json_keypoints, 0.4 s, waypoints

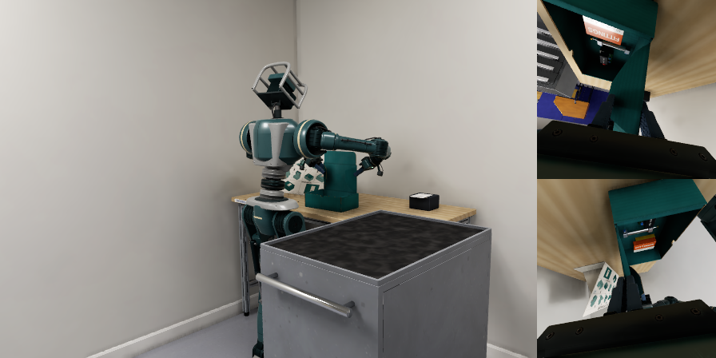R 537 -82 192, -13 79 -60, -99 -15 1, 4. L 504 127 194, 15 -78 -60, 98 19 0, 40. Base. Camera -1395 -1621 533, 63 76 -14, 76 -64 -3
{"right": {"points": [552.8, -176.4, 264.1, 548.9, -80.0, 191.6, 525.3, -83.7, 191.9]}, "left": {"points": [486.2, 220.9, 266.5, 533.5, 132.5, 194.0, 474.6, 121.2, 194.2]}, "base": [0.0, 0.0, 0.000]}

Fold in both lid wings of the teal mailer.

{"right": {"points": [553.5, -175.1, 264.2, 547.6, -79.2, 191.7, 527.8, -82.2, 192.0]}, "left": {"points": [506.0, 209.4, 266.6, 532.7, 115.5, 194.2, 493.6, 112.4, 194.4]}, "base": [0.1, -0.2, 0.000]}
